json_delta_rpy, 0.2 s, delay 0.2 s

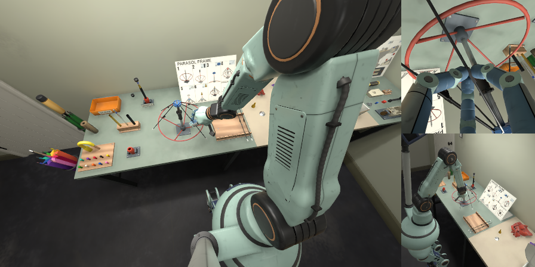R 422 167 176, 37 49 -79, 7 83 55, 3, tips 0 -8 146, 11 6 147, -7 3 146. Base. Camera 34 199 774, 45 -8 -89, -18 -98 0

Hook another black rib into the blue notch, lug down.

{"arm": {"grip": 0.12, "thumb": {"thumb_x": 0.0, "thumb_y": -6.1, "thumb_z": -0.1}, "index": {"index_x": 3.4, "index_y": 3.0, "index_z": -0.8}, "middle": {"middle_x": -5.2, "middle_y": 3.5, "middle_z": 0.0}}}
